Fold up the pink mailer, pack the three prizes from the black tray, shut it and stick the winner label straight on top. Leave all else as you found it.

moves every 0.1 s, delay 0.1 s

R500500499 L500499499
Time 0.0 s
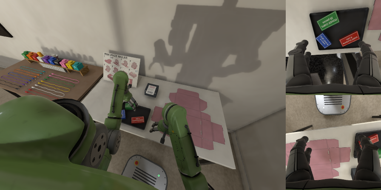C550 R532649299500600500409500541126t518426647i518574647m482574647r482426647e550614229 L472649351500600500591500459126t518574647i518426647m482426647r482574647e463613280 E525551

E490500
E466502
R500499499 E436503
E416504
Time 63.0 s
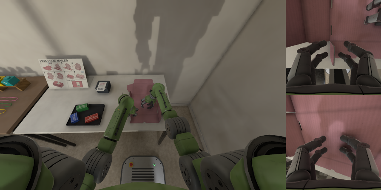C551 R507688369465594501593535502035t518474647i518526647m482525646r482474647e542616294 L476677344500598521600500501047t518539647i518476646m482480646r482520646e454619258 E500552

Lt500513499m500512495r500489495
Lt500510500m500511496r500489496
Lt500507500m500510495r500490496
Rm500518504 Lt500506500m500511494r500490495
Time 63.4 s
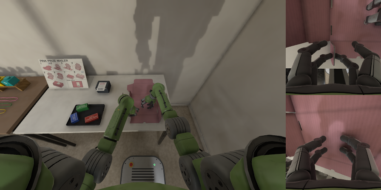C551 R507688369465594501594535502035t518474647i518526647m482525646r482474647e542616294 L476677344500598521600500501064t518557647i518477646m482492641r482508641e454619258 E500552

Lt500506500r500490495
Lt500506500m500511494
hold
hold
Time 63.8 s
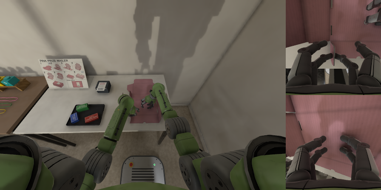C551 R507688369465594500594535502035t518474647i518526647m482525646r482474647e542616294 L476677344500598521600500501072t518565647i518477646m482493641r482507641e454619258 E500552

L499499504
L498497508
Ri500503501 L497496512
L497496514
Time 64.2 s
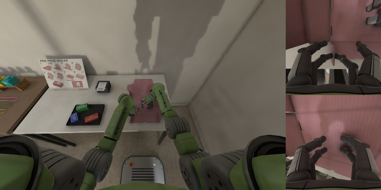C551 R507688369465594501594535502035t518474647i518526647m482526646r482474647e542616294 L476677345500598521600500501074t518567647i518477646m482493641r482507641e455619259 E500552

L497497517
L497498520
L497500522
L497503523499500501500
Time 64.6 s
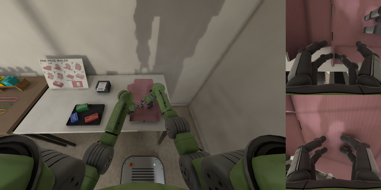C551 R507688369464593501593536502036t518474647i518526646m482525646r482474647e542616295 L475675351500598520600500501074t518567647i518477646m482493641r482507641e456618265 E500552

L497506523498499504500
R497517494i500502502 L498509523497499506500
R499504498499500504500 L500512522497499506500
R503488504m500518504 L500514519497499505500
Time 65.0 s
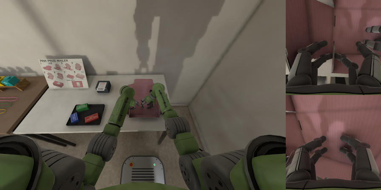C551 R507688369464593500593536502036t518474647i518526647m482526646r482474647e542616294 L474677360495598517600505502074t518567647i518477646m482493640r482507641e458616275 E500552

R512470513502501501500 L500515515497499505500
R520456521505501497500i500498499m500505500 L500516510498499505500
R529457523509501490500m500489497 L501515506498500505500
R536466525511502483500m500485497 L501515503498500504500
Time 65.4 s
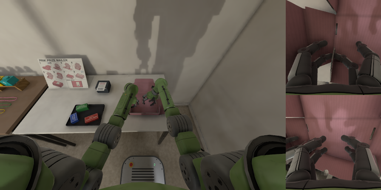C552 R512676373464593503593535502038t518474647i518528648m482542650r482474647e544612294 L474682365487598512599513503074t518567647i518477646m482493640r482507641e462615283 E500552

R535480528510502480500i500499499m500488497 L500515501499500503500
R529490532508502482500 L499516499
R521499529506502485500m500497499 L499516497
R514504523504502489500 L499516496
